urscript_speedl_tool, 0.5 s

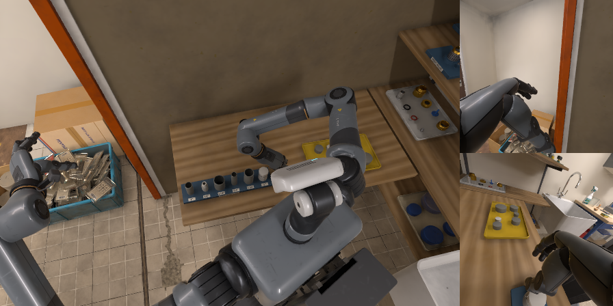R 168 1081 595, 11 96 24, 91 1 -42, 46, tips 17 15 123, 26 78 125, 6 77 125, -13 40 66. L -463 637 385, 13 67 73, 81 36 -47, 96, tips 17 13 122, 29 -106 123, 6 -107 125, -18 -107 121. Camera 1208, -2 86 51, 100 2 0

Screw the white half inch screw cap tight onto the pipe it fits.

speedl(in_tool([0.153, 0.140, 0.087, 0.00, 0.55, -0.01]), a=5) # right
rq_move(134) # right
set_thumb([0.000, 0.000, 0.000]) # right
set_index([0.000, 0.000, 0.000]) # right
set_middle([0.000, 0.000, 0.000]) # right
set_ring([0.000, 0.000, 0.000]) # right
speedl(in_tool([0.001, -0.001, 0.001, 0.00, 0.00, 0.00]), a=5) # left
rq_move(0) # left
set_thumb([0.000, 0.000, 0.000]) # left
set_index([0.000, 0.000, 0.000]) # left
set_middle([0.000, 0.000, 0.000]) # left
set_ring([0.000, 0.000, 0.000]) # left
